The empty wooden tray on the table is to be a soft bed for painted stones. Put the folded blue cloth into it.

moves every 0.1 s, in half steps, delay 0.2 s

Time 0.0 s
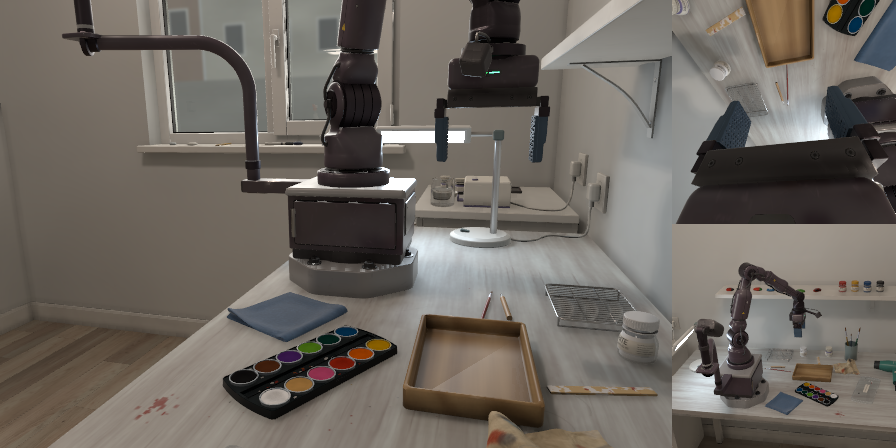C512 R545511395500600500404500527094e517420451

hold
R489506504500502500500
R472516510500506500496
R451528518500510500500
R436536524500512500500
R425544528500512500500
R419548528500514500496
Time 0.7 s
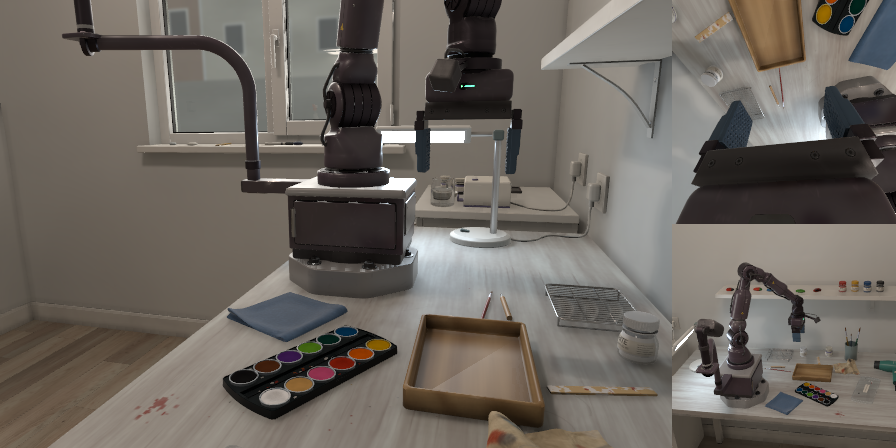C512 R537516398500600500405500532090e516420452

R415548529500516500500
R412548533500516500500
R412548533501516502500
R414550532501516502496
R416552533500516500500
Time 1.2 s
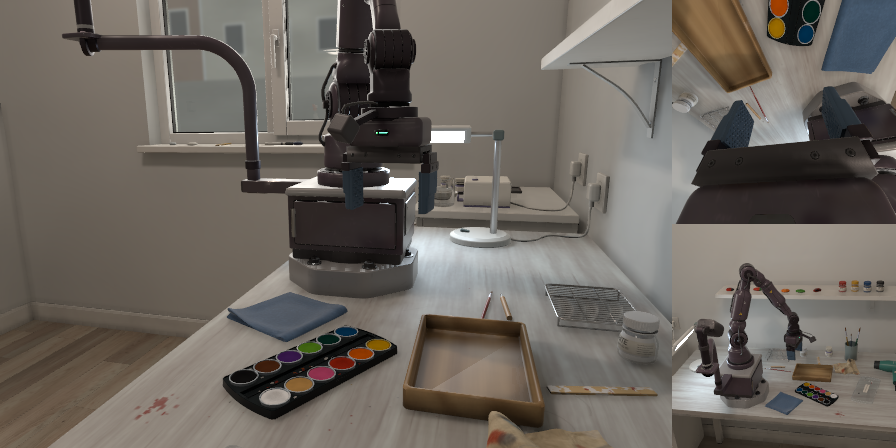C512 R515529406501600500411501545086e511420451

R416554533500516500500
R419556534501516502500
R423560535501514502500
R436560534500512500500
R452554531500510500500
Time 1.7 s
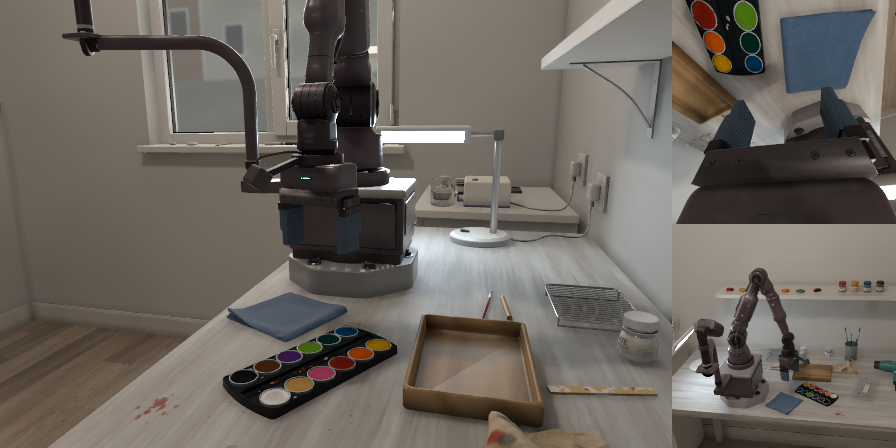C512 R492544414500600500418500558082e504424440

R467544527500506500500
R480534520
R490522512501502502500
R495508504
hold
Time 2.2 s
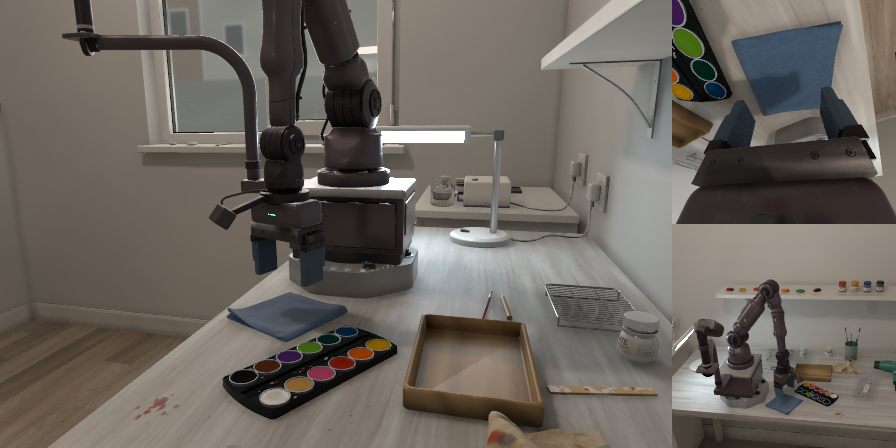C512 R482556421501600500422500563082e487432430

hold
R500502500
R501514502
R501530502
R501542502
R503548501500498500500
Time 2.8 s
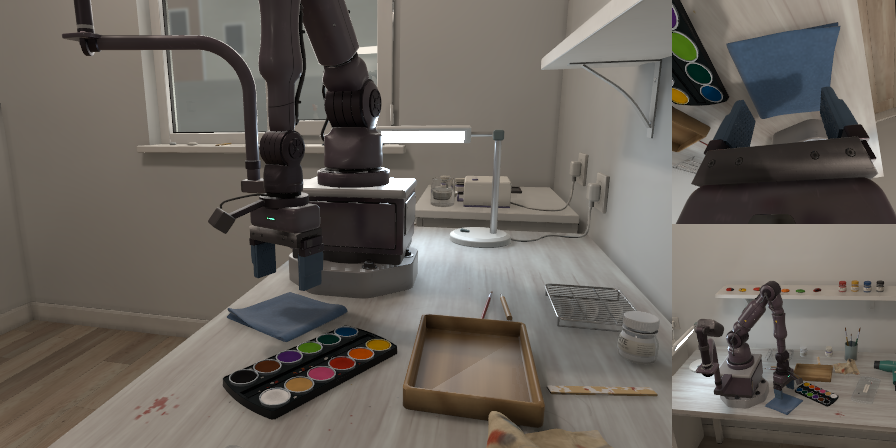C512 R481558422500600500422500563082e486434428

R503544501
R501534502
R500524500
R500516500500500500485
R500508500
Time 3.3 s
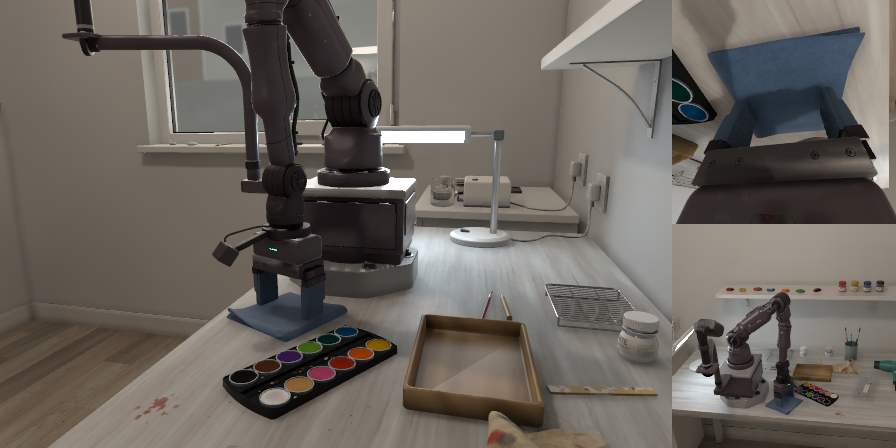C512 R482569422500600500422499562082e479445419

R500506500500500500490
R500508500500500500490
R500508500500500500490
R500508500500500500490
R499510503500500500490
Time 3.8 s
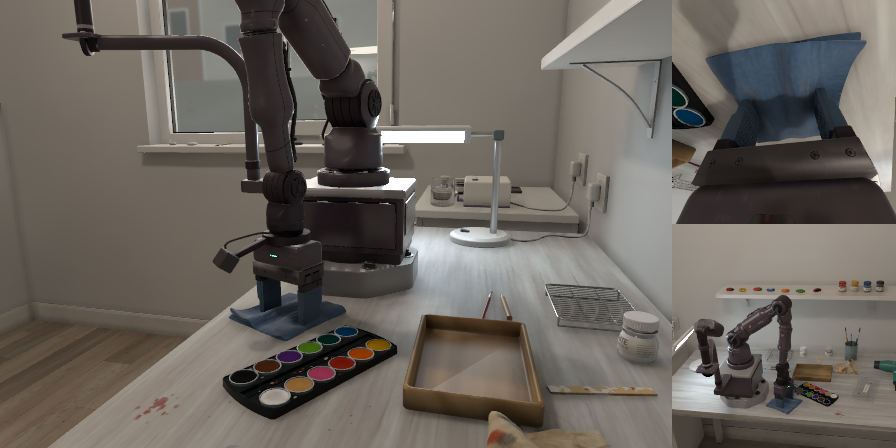C512 R482570422500600500422500562069e477447419

R499510503500500500490
R501508502502500499490
R500506500503500501490
R500506500501500502490
R500506500500500500490
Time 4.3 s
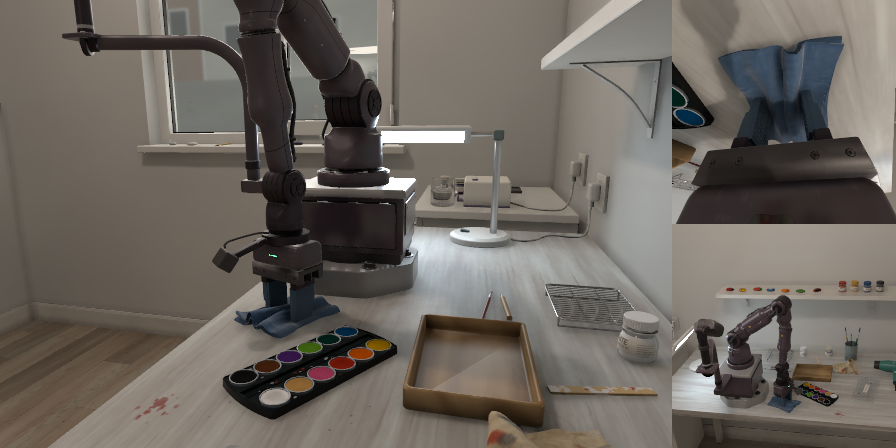C512 R481570422500600500422500563040e477447419

R501504502500500500490
R501504502500500500490
R501504502500500500490
R501504502502500499490
R501506502502500499493
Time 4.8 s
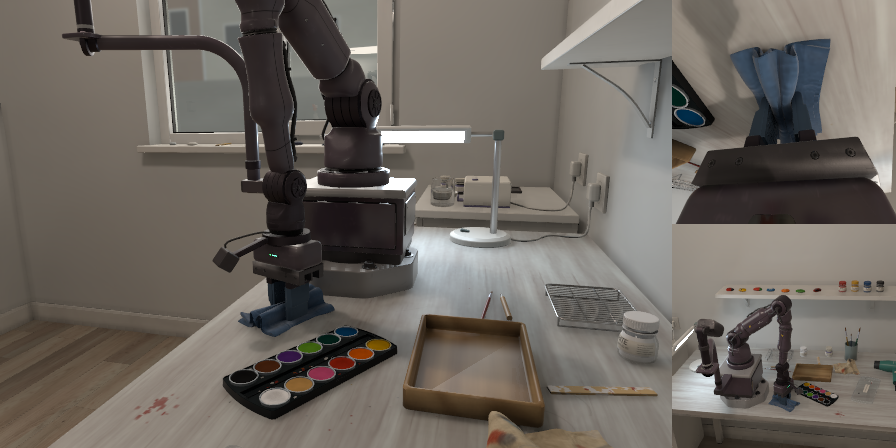C512 R482570422500600499422500562021e477447419

R501504502500500500493
R500504500500500500495
R500506500500500500495
hold
hold
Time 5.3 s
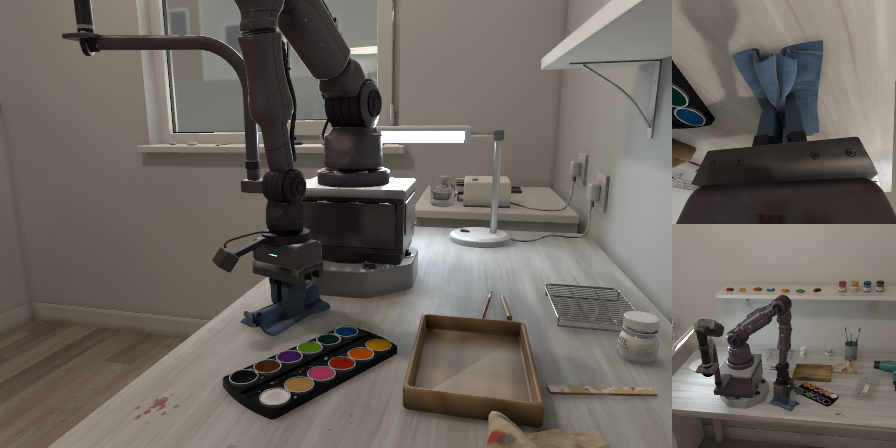C512 R482570422500600500422500563008e477447419

R500492500
R501476497
R502456495
R505440492
R512424485501496502500
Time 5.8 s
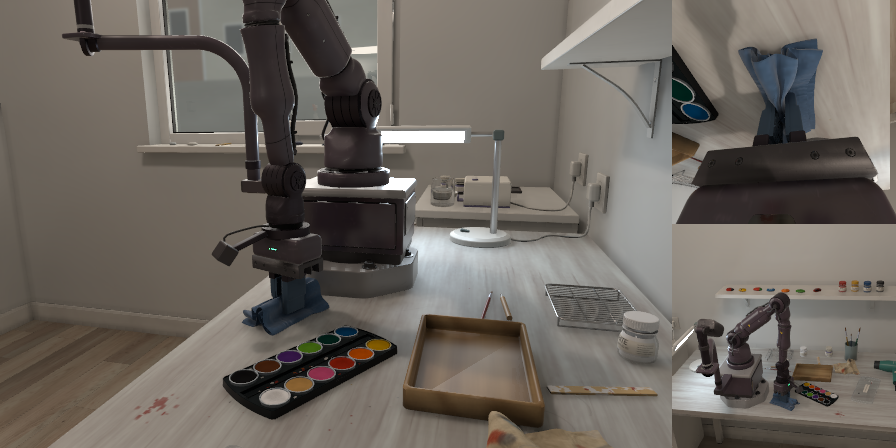C512 R482567422500600500422500563008e478444421

R524416478501490502500
R544426464500486500500
R562446454502484499500
R575470444502482499500
R580488440500482500500
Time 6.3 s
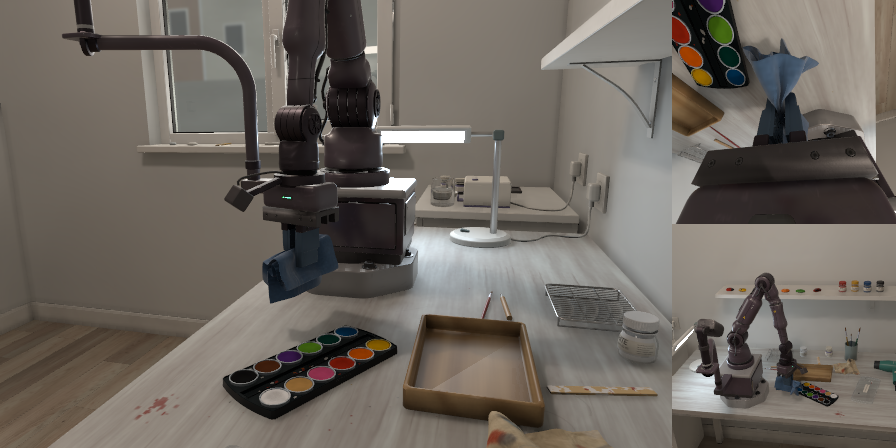C512 R487549417500600499418500558008e497427434

R582498440499480498500
R584500439499480498500
R584500439500480500500
R583502442500480500500
R583510442499482498500
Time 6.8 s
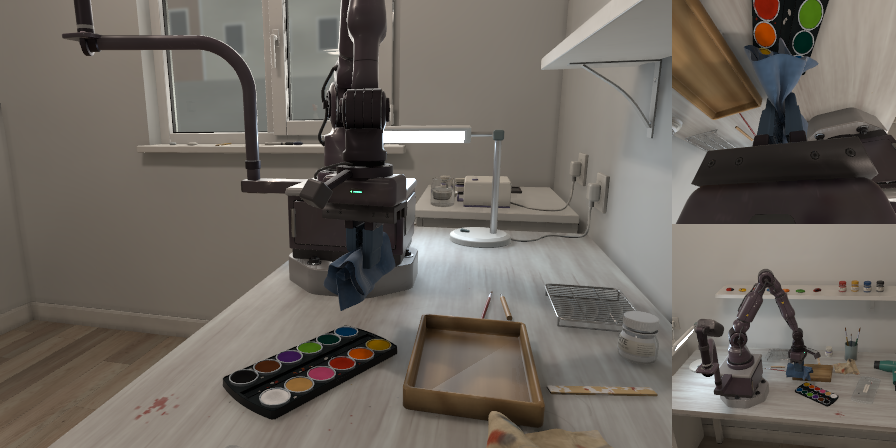C512 R511545400500600500409500541008e512428432

R579518443499484498500
R567526452498486501500
R552530462498488501500
R535530472499492498500
R522526483
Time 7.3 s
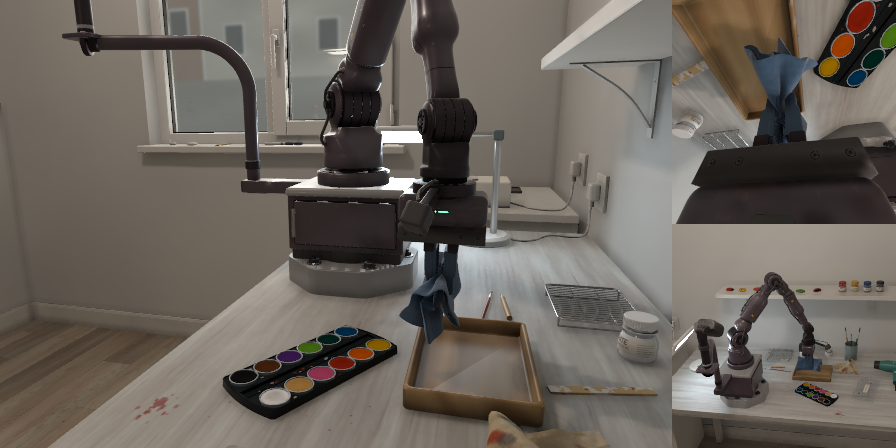C512 R532549386499600500404499527008e524435424

R510514492
hold
R500500500
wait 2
R500514500
R502528499
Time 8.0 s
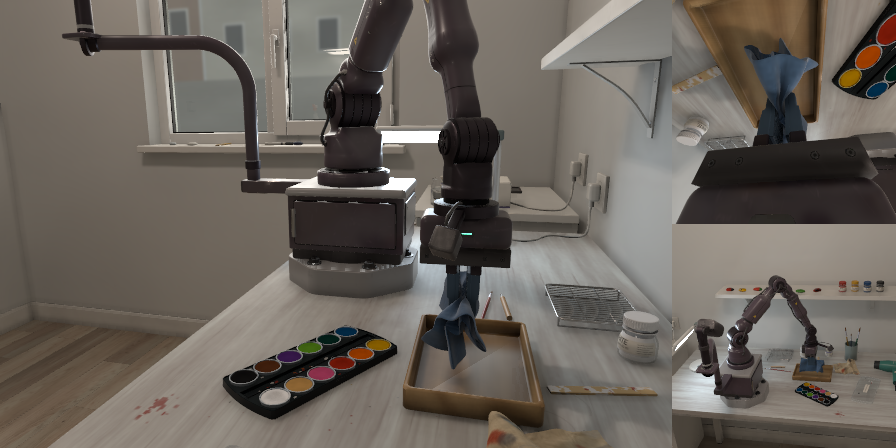C512 R536553382500600500403500525008e527440420

R508536497
R512538498
R519534495
R525530493
R519528495
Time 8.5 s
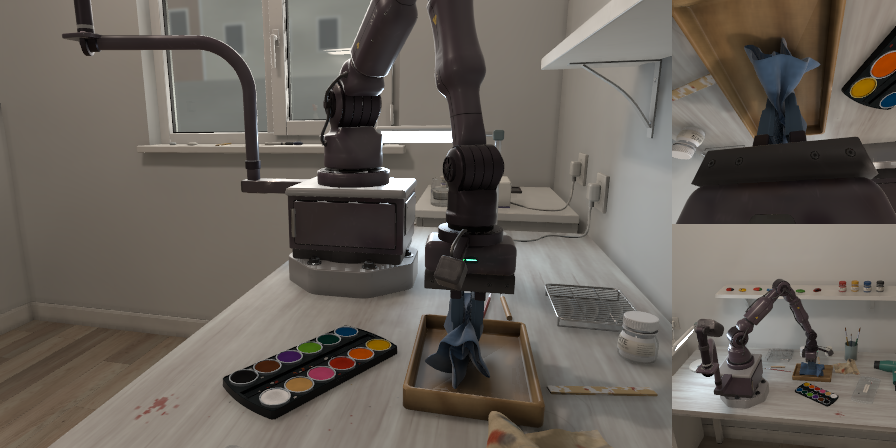C512 R538562382500600500403500525008e529445416

R510528498
R502522499
R498516501
R496510501
hold
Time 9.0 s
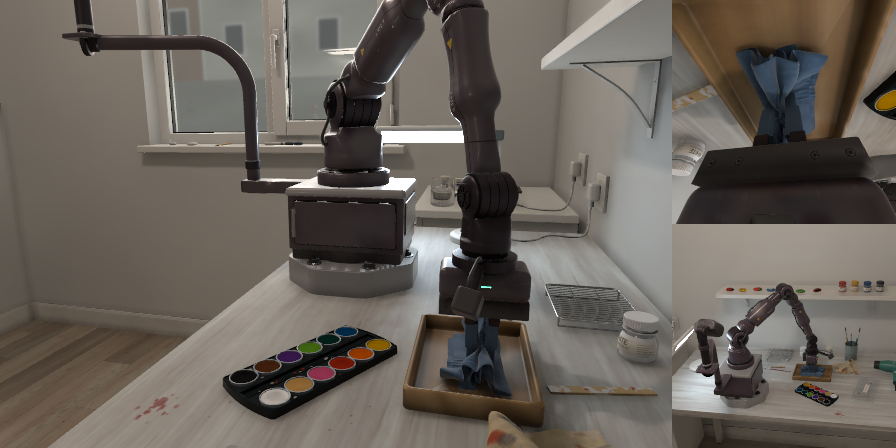C512 R541568381500600500403500525008e533451412

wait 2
R497506503501500502515
R497506503501500502529
R498506501
R498506501500500500514
R498508501
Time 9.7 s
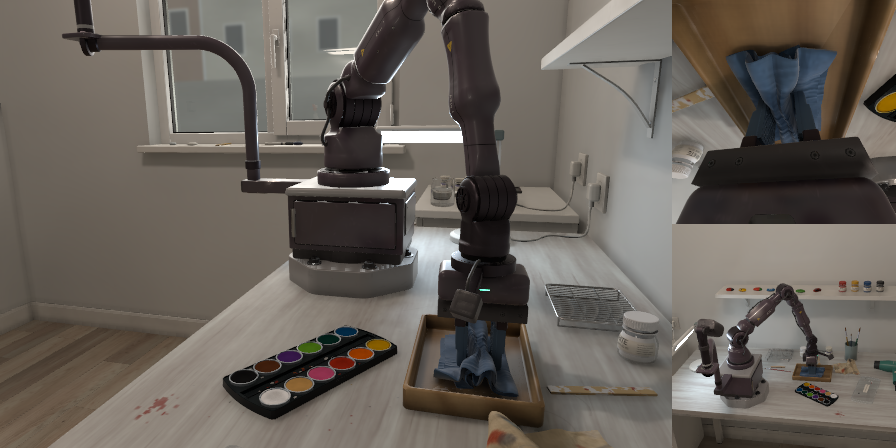C512 R541569381500600500403500525026e533452412

R497508503502500499514
hold
R497506503500500500514
hold
R499502503
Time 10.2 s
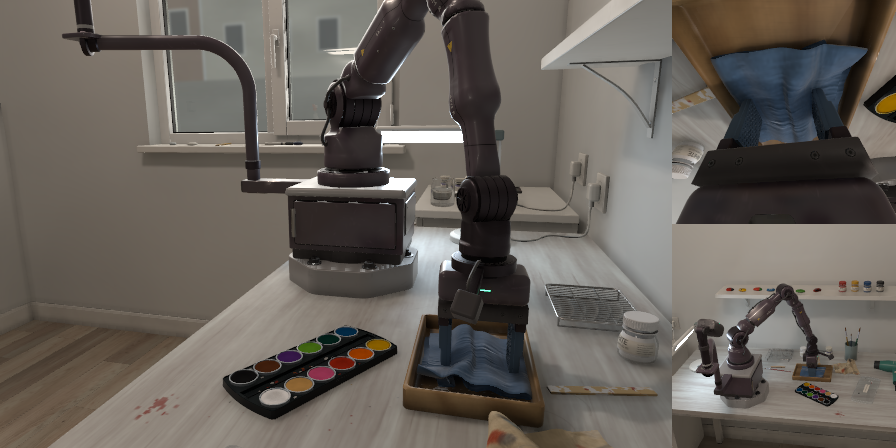C512 R541569381500600500403500525063e533452412

R499494503
R499482503
R500462500
R498442501
R498424505
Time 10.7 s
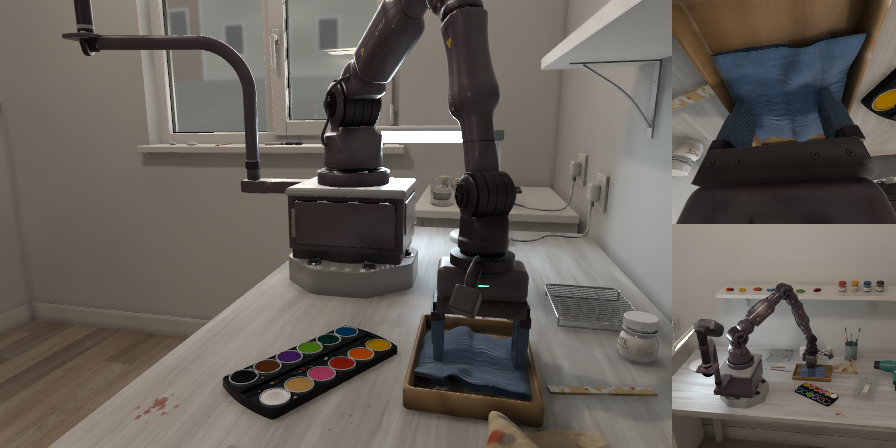C512 R540568381500600500403500525077e533450413

R495414515500500500507
R491408527
R486410537502500499513
R484422542
R484436544501500502517
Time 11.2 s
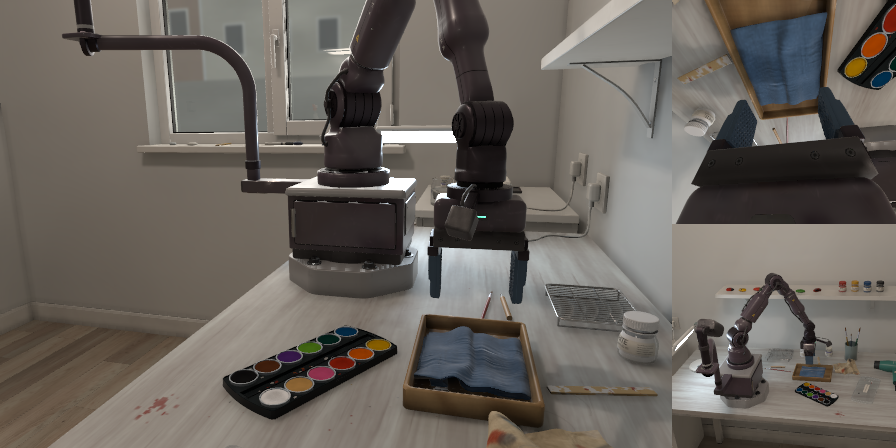C512 R539547384500600499403500525077e528436425

R487452539
R490464529
R495482517
hold
R500500500
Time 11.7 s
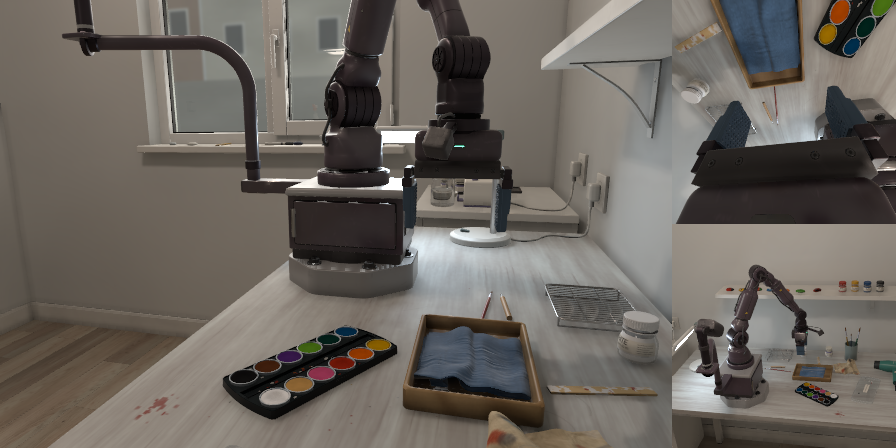C512 R536531394500600500403500525094e522424442

hold
hold
hold
hold
hold
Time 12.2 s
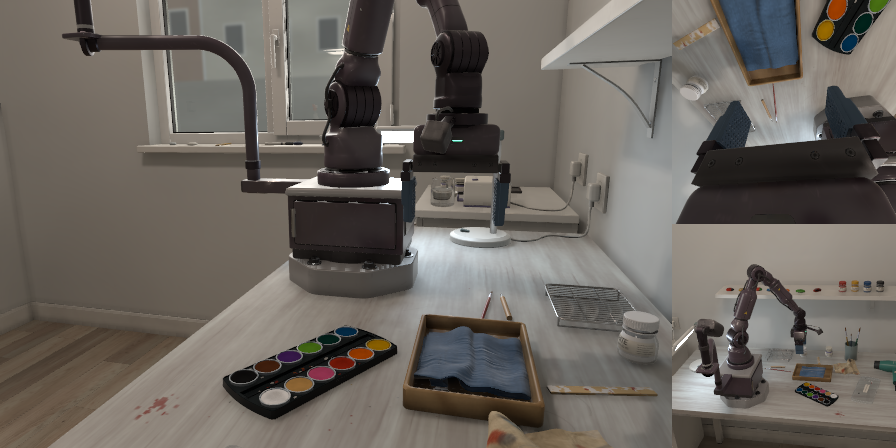C512 R535530395500600500403500525094e522424442

hold
hold
hold
hold
hold
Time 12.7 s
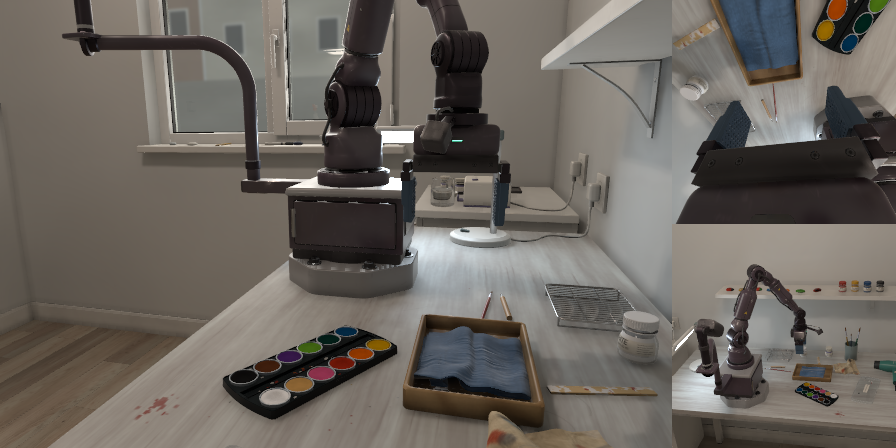C512 R535530395500600500403500525094e522424442

done
